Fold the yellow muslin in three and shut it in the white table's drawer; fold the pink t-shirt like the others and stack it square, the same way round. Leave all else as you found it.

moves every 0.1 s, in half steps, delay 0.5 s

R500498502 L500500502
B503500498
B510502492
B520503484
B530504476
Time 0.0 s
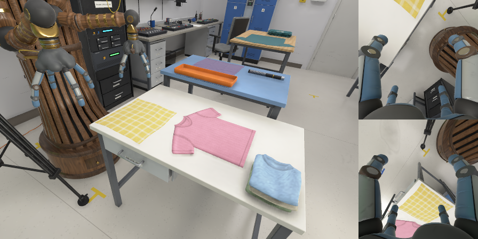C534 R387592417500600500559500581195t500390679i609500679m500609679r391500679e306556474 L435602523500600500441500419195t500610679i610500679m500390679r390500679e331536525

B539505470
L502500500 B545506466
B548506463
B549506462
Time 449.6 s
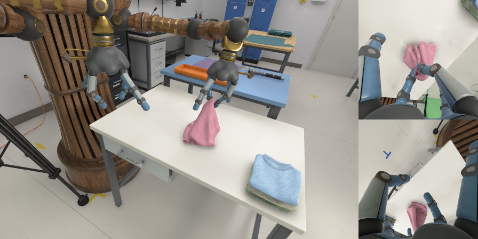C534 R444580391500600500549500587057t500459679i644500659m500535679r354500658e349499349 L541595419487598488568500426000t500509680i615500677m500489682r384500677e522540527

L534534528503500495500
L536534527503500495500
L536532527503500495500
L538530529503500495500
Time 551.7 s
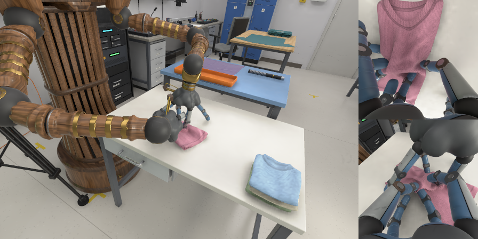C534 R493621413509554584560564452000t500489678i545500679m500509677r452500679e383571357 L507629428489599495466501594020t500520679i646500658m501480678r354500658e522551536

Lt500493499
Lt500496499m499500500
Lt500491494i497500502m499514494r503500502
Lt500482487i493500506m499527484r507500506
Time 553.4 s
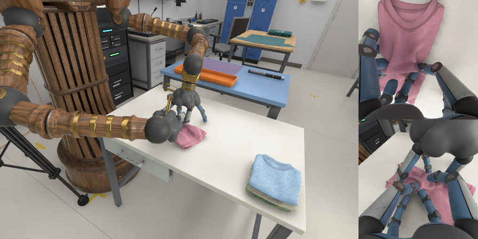C534 R493621413509554584560564452000t500489678i545500679m500509677r452500679e383571357 L507629428489599496466500594002t500511679i625500672m501489677r369500669e522550535

L504478512r508500504
L504478512
L504478512t500478486i498500501m499528481r505500502
L504480512t500484490i496500502m499520488r506500502
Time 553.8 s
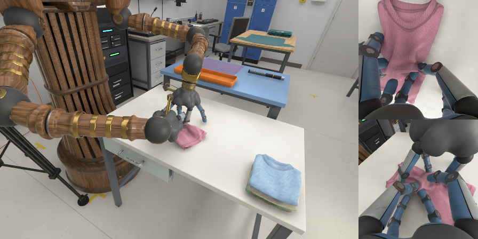C534 R493621413509554584560564452000t500489678i545500679m500509677r452500679e383571357 L507628429490599496466500594002t500511679i616500676m501489677r373500671e522550536

L501484508t500488492m499515491r504500502
L501488506i499500500r501500500
L501492504i501500499r499500500
Li502500499r498500499
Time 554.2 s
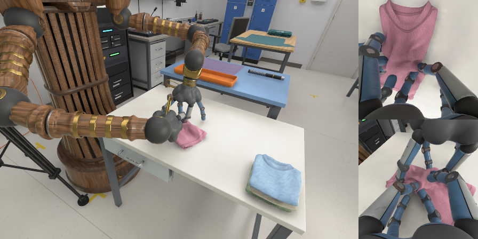C534 R493621413509554584560564452000t500489678i545500679m500509677r452500679e383571357 L508624431489599496466500594002t500511679i616500677m501489677r382500676e523547538

hold
Li502500500
hold
R498494500 L498496502
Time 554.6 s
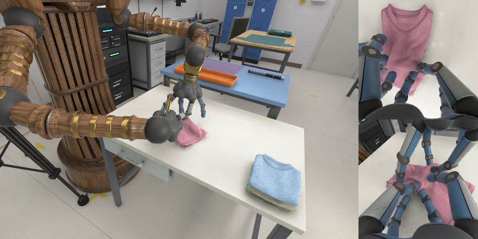C534 R493621413509554584560564452000t500489678i545500679m500509677r452500679e383571357 L509621432489599496466500594003t500511679i612500678m501489678r387500678e524546540

R498490500 L498492502
R498484500498500498500 L498484502
R498478502 L500478502
R498470502497500496500 L500472502
R498466500 L500466502
R498462500497500496500 L500462502e501476492
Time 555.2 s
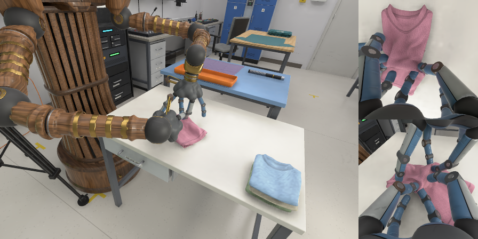C534 R493621413509554584560564452000t500489678i545500679m500509677r452500679e383571357 L509620433489599496466500594003t500511679i616500677m501489678r385500677e524545540

R498462500497500496500 L498462502
R498460500497500496500 L498462502
R498460502497500496500 L498462502
R498460502497500496500 L500462502
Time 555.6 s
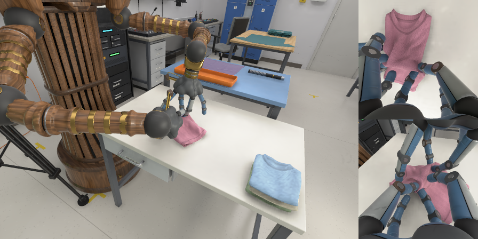C534 R493617413510555583561562451000t500489678i545500679m500509677r452500679e382569356 L509616433489599496466500594003t500511679i616500677m501489678r385500677e524544540

R498460502497500496500 L500460502
R498460500497500496500 L498460500
R496460501497500496500e499476496 L498462500e501478492
R496460501497500496500 L500462502
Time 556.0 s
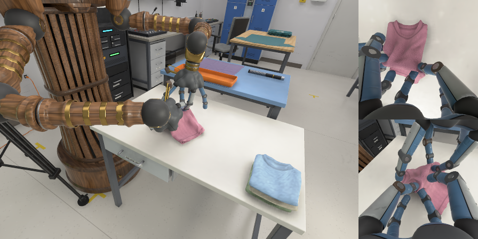C534 R493609413511557581562560450000t500489678i545500679m500509677r452500679e381565354 L509608433489599496466500594003t500511679i616500677m501489678r385500677e524538540

R498462500497500496500 L500460502
R498462502497500496500 L498462502
R498460500497500496500 L498462502
R498462500497500496500 L498464502
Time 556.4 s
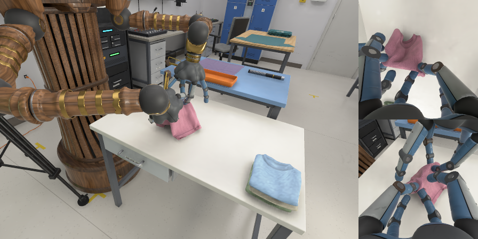C534 R493600413513558580564557448000t500489678i545500679m500509677r452500679e379561352 L509599433489599495466500594003t500511679i616500677m501489678r385500677e524535540

R498464502497500496500 L500464502e497478494
R498468502 L500468502
R498472502500500498500 L498474502
R498480502500500498500 L498482502
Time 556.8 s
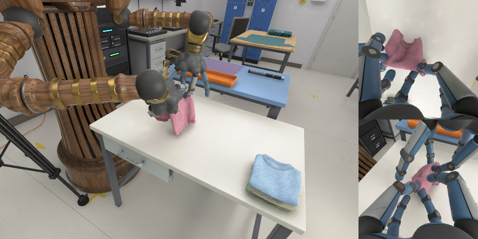C534 R493592413515560579565554447000t500489678i545500679m500509677r452500679e378556351 L509591433489599496466500594003t500511679i616500677m501489678r385500677e524530540

R498488500500500498500 L500490502
R498494500 L498494502
L498496502
hold
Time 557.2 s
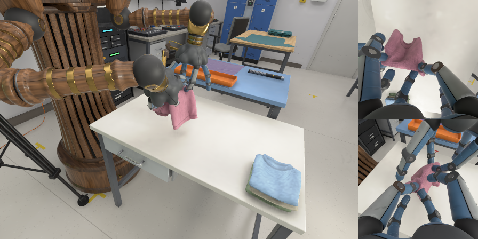C534 R493584413516561577567551446000t500489678i545500679m500509677r452500679e378552350 L509584433489599496466500594003t500511679i616500677m501489678r385500677e524525540

hold
hold
hold
hold
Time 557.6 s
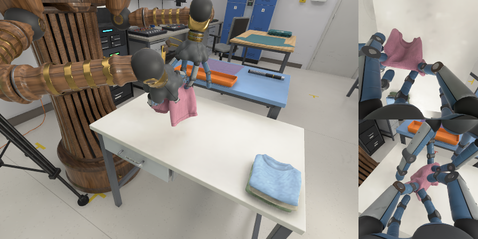C534 R493581413517561577567550446000t500489678i545500679m500509677r452500679e377551349 L509581433489599496466500594003t500511679i616500677m501489678r385500677e523524539

hold
hold
hold
hold
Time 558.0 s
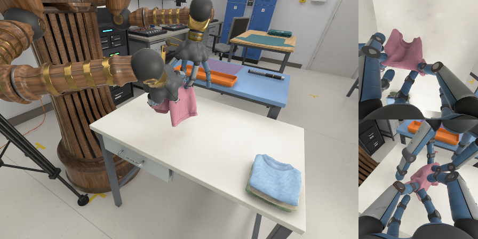C534 R493581413517561577567550446000t500489678i545500679m500509677r452500679e377551349 L509581433489599496466500594003t500511679i616500677m501489678r385500677e523524539

hold
hold
hold
hold
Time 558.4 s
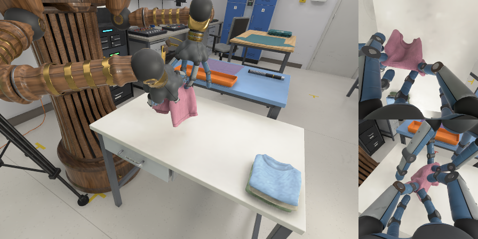C534 R493581413517561577567550446000t500489678i545500679m500509677r452500679e377551349 L509581433489599496466500594003t500511679i616500677m501489678r385500677e523524539

hold
hold
hold
hold
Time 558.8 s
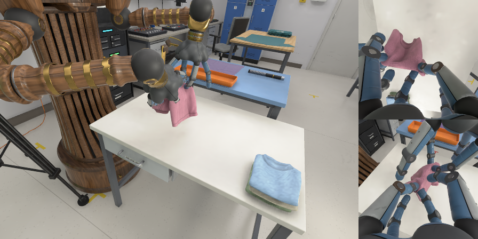C534 R493581413517561577567550446000t500489678i545500679m500509677r452500679e377551349 L509581433489599496466500594003t500511679i616500677m501489678r385500677e523524539

hold
hold
hold
R499498504500502500500 L501498504500502500500
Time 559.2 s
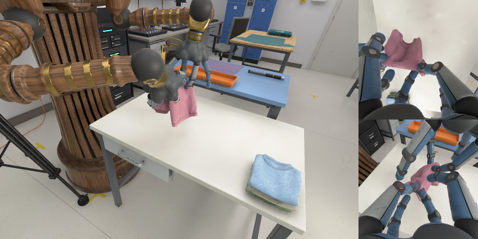C534 R493581413517561577567550446000t500489678i545500679m500509677r452500679e377551349 L509581433489599496466500594003t500511679i616500677m501489678r385500677e523524539

R501498506500504500500 L503498504500504500500
R501498510500506500500 L507498505500506500500
R502496514500510498500e492492497 L511500509500510500500
R502498516500514498500e487492496 L514500512500514500500
R503498520500516500500e485498496 L516498512500516500500t500486492m499517490
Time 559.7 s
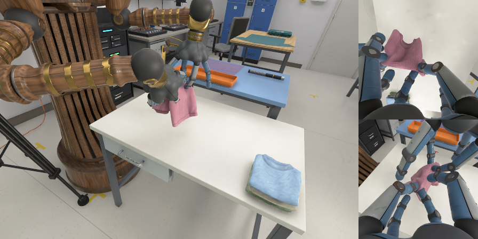C534 R493581413517561577567550446000t500489678i545500679m500509677r452500679e377551349 L509581433489599496466500594003t500511679i616500677m501489678r385500677e523524539

R505498525500518500500e485500496 L520498511500518500500t500483490m499521487
R506496527500522500500e485498496 L522498513500520500500t500481488m500524484
R506498527500522500500e481494495 L522498515500522498500t500478486m500527481
R508498529500522498500e487490496 L522498515500522498500t500476484m500530478
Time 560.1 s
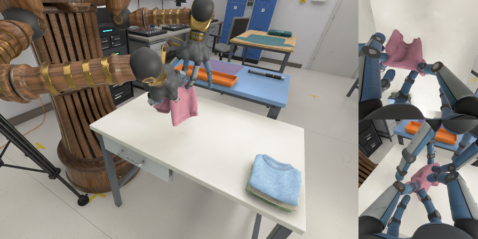C534 R494581415521561576564550442000t500489678i545500679m500509677r452500679e376550349 L511581434488599496471500596003t500511679i616500677m501489678r385500677e524524540

R508498531500524498500 L522498515500522500500t500474482m500533475
R508498531500526500500 L522498513500522500500
R509498533500524500500 L522500513500522500500
R509498533500524498500 L520500513502524500500
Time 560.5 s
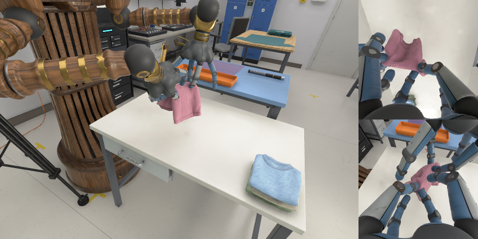C534 R495581420531561573556550434000t500489678i545500679m500509677r452500679e372548348 L515581436487599498485500599002t500511679i616500677m500489677r385500677e524525541

R511498533500524498500 L520498513502524498500
R511496533500524500500 L520498513500522498500
R511496535500524500500 L520498513500522500500
R511498535500524498500 L520498513500522500500
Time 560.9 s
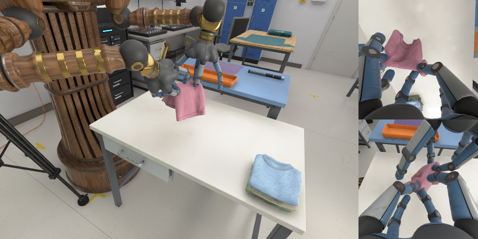C534 R498582426543562566543550425000t500490678i545500679m501510678r452500679e369543346 L520581439487599500502501600002t500511679i616500677m499490677r385500677e524526543

R511498535500522498500 L520498511500522498500e499496496
R509498535500522500500e533448518 L520498511500522498500e502494498
R509498535500522500500e532498510 L518498512500522498500
R513498537500522498500e535536505 L516500512500522500500
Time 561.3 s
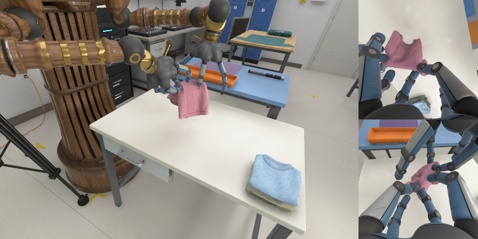C534 R501582433555562557529550418000t500490678i545500679m501510678r452500679e370532346 L525581442488599502520500598001t500511679i616500677m498490677r385500677e524526543

R515498534500524498500e541546506 L516500512500522500500e498486498
R515496536500524500500 L518498512500522498500e498470498
R515496534500524500500 L516496512500522498500e498478498
R514498532500524498500 L514496512500520500500e499496496
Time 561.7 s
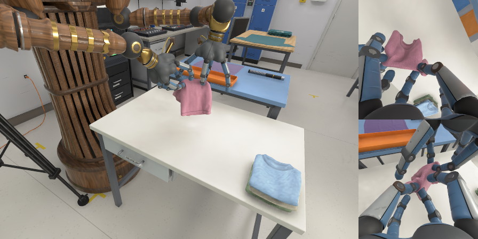C534 R504582440563562547514550415000t500490678i545500679m501510678r452500679e375516349 L530581445488599504537500593001t500511679i616500677m498490677r385500677e524526544

R512498531500520498500 L514498510500518500500e500502498
R512498529498518498500 L511500509500518500500
R509496523498516498500 L507498507500514498500
R507496519500514500500 L505498507500510498500
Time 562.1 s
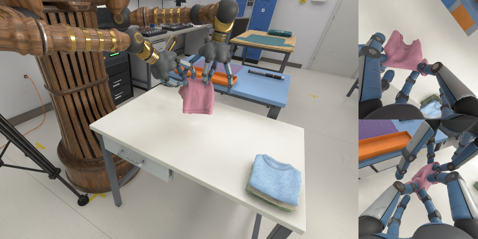C534 R508582447570562535500550414000t500490678i545500679m501510678r452500679e383524351 L534581447490599506553500585001t500511679i616500677m497490677r385500677e524523545

R504498514500510500500 L503498504500508500500t500476483m503530477
R501498508 L502498502500506500500t500481488i498500501m503523485r502500501
R499498504500502498500 Lt500487492i497500501m503515491r503500501
Lt500487493i498500500m503514492r502500501
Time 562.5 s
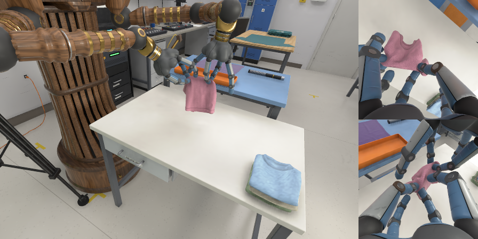C534 R512582453575561524487550414000t500490678i545500679m501510678r452500679e394532355 L537581449490599508565501576001t500511679i616500677m497490677r385500677e524522546

Lr499500500
Li502500499
Lm503515491
hold
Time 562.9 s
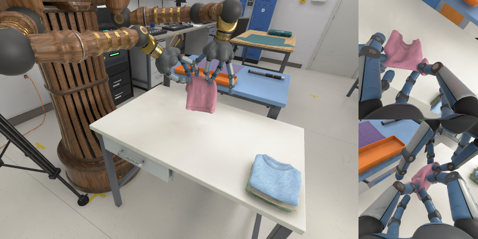C534 R513581456577561519481550416000t500490678i545500679m501510678r452500679e399534358 L538581450491599508570501571001t500511679i615500678m497490677r385500677e524522546

hold
R496498499 Lr499500499
hold
Li501500500
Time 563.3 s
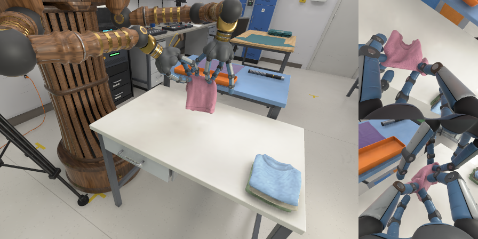C534 R513581456577561518481550416000t500490678i545500679m501510678r452500679e399534358 L539581450491599508570501571002t500511679i613500678m497489678r386500678e524522547

hold
hold
hold
hold
hold
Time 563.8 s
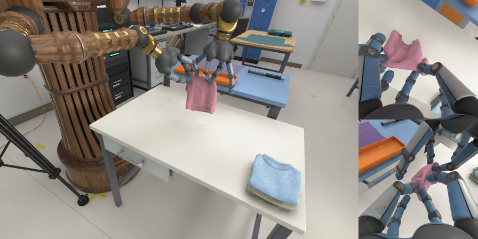C534 R513581456577561518481550416000t500490678i545500679m501510678r452500679e399534358 L539581450491599508570501571002t500511679i615500677m497489678r385500677e524522547

B499501500
B494504498
B486508494
B478513490
B471518487
B464523485
B458527482
B453530480
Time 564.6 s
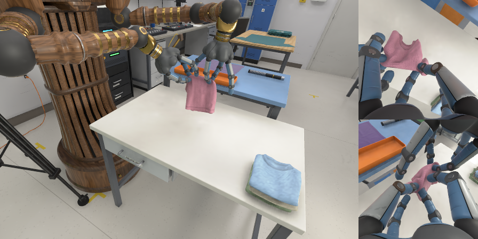C534 R513582456577561518480550416000t500490678i545500679m501510678r452500679e398534359 L538581451491599508571500571002t500511679i616500677m497489678r384500677e524522547

B450532478
B447534476
B445535475
B443536475
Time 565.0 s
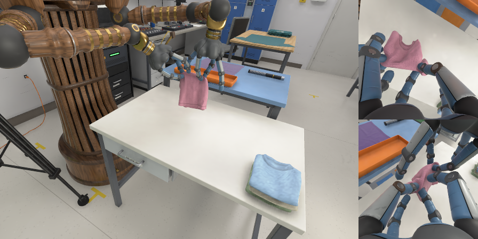C534 R503581466578561515477550417000t500490678i545500679m502510678r452500679e387534371 L528581459491599509574500568002t500511679i616500677m497489678r384500677e519522555

B444536476
B445535476
B448533477
B452531479
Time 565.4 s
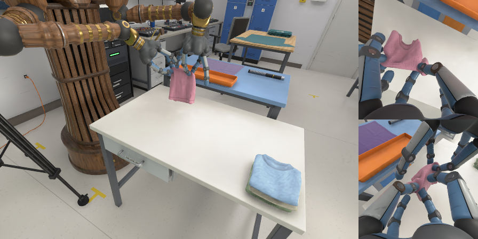C534 R489581481579561509471550419000t500490678i545500679m502510678r452500679e367534394 L514581473492599509578500562002t500511679i616500677m497489678r384500677e512522568

B456528481
B462524483
B468520486
B475516489
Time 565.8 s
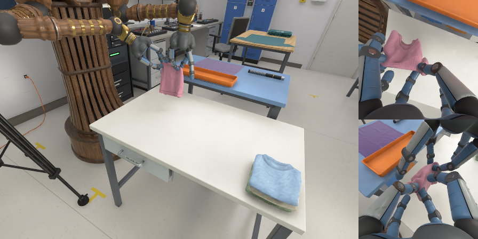C534 R476581499579561503465550421000t500490678i545500679m502510678r452500679e347534422 L499581489493599510583501556002t500511679i616500677m497489678r384500677e505522584

B483511492
B491506496
hold
hold
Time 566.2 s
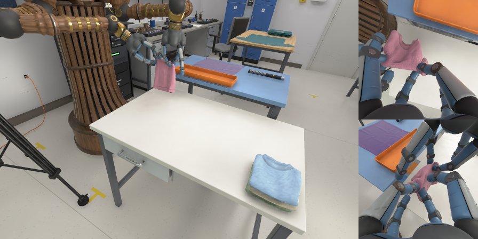C534 R467581514579561498460550423000t500490678i545500679m502510678r452500679e333534445 L490581502493599510586501551002t500511679i616500677m497489678r384500677e500522597

hold
hold
hold
hold
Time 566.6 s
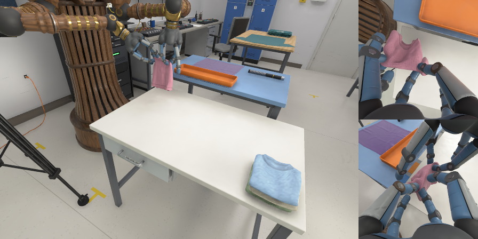C534 R464581519579561497459550424000t500490678i545500679m502510678r452500679e327534455 L487581507494599510587501550002t500511679i616500677m497489678r384500677e498522603

hold
hold
hold
hold
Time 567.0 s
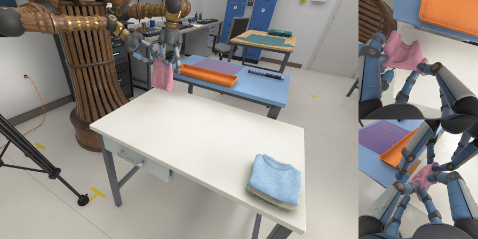C534 R464581518579561497459550424000t500490678i545500679m502510678r452500679e327534455 L486581506494599510587500550002t500511679i616500677m497489678r384500677e498522603

hold
hold
hold
hold
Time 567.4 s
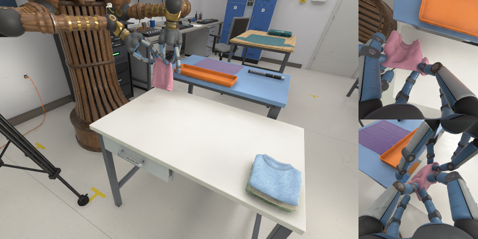C534 R464581518579561497459550424000t500490678i545500679m502510678r452500679e327534455 L487581506494599510587501550002t500511679i616500677m497489678r384500677e498522603

hold
hold
hold
hold
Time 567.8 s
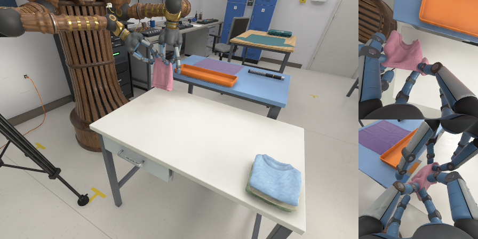C534 R464581518579561497459550424000t500490678i545500679m502510678r452500679e327534455 L487581506494599510587501550002t500511679i616500677m497489678r384500677e498522603

hold
hold
R498502500 L496500501
R495506497 L494504497
R493512495 L493510493
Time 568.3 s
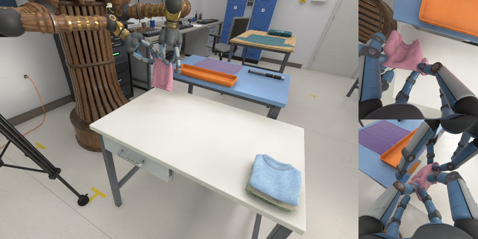C534 R464581518579561497459550424000t500490678i545500679m502510678r452500679e327534455 L487581506494599510587501550002t500511679i616500677m497489678r384500677e498522603

R493516491500502500500 L493516491
R492518489 L490520487
R490518487 L488520485
R488518484 L486518484
R485516482 L486514484
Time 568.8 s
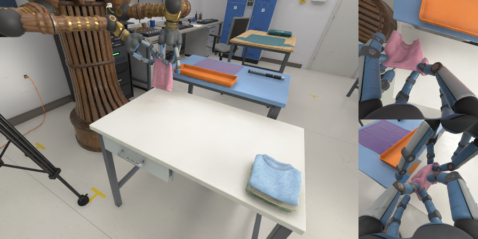C534 R464582518579561497459550424000t500490678i545500679m502510678r452500679e327535455 L486582506494599510587501550002t500511679i616500677m497489678r384500677e498522603

R485514480 L485512482500502498500
R485512480502500500500 L485510478
R485510476 L485510476500500500500e486502468
R482510474e471502496 L485510476
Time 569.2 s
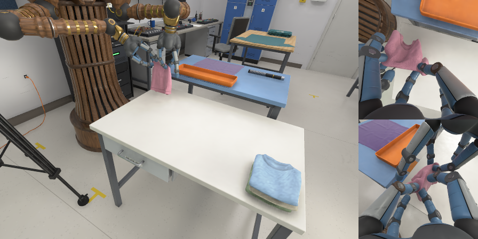C534 R462586515579561496458550424000t500490678i545500679m502510678r452500679e325538454 L485586503493599510587501550002t500511679i616500677m497489678r384500677e497525600

R483508476502500500500e469504496 L485508478
R485508478e473508498 L485508478
R485512478502502498500e473508498 L485512478
R485512478e473506498 L485512478
